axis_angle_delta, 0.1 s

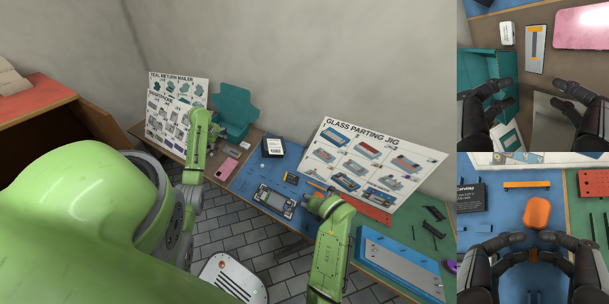R 519 -137 17, 48 1 -88, 1 -100 0, 16, tips 18 -16 130, 18 16 131, -18 16 131, -18 -16 131. L 555 402 98, 44 0 -90, -90 0 -44, 59, tips 18 37 138, 18 -37 138, -18 -38 138, -18 38 138. Base. Camera 98 43 691, 54 35 -76, 54 -84 0

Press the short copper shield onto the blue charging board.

right position: 0.0 0.0 0.0; rotation: 0.36 -0.91 -0.19 0.1; gripper: 1.5; thumb: 0.0 0.0 0.0; index: 0.0 0.0 0.0; middle: 0.0 0.0 0.0; ring: 0.0 0.0 0.0
left gripper: 5.9; thumb: 0.0 0.0 0.0; index: 0.0 0.0 -0.1; middle: 0.0 0.0 0.0; ring: 0.0 0.0 0.0
base: 0.0 0.0 0.0
